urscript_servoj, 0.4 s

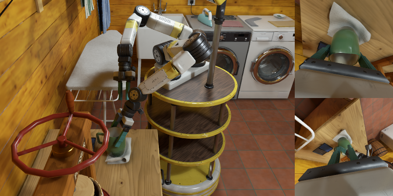R joints -35 73 66 101 -64 35 9, 95 477 221, -40 43 -81, -87 -45 20, 30. L joints -18 -59 -114 129 -120 25 56, -5 636 97, 19 46 -87, -92 40 0, 99. Camera -846 1279 986, 59 -61 -53, -72 -70 1
servoj([-0.6176, 1.2742, 1.1479, 1.7568, -1.1130, 0.6182, 0.1622]) # right
rq_move(186) # right
servoj([-0.3164, -1.0375, -1.9841, 2.2464, -2.0960, 0.4381, 0.9834]) # left
rq_move(25) # left

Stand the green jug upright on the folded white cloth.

servoj([-0.3068, -1.0096, -1.9872, 2.2573, -2.0915, 0.4165, 0.9922]) # left
rq_move(0) # left
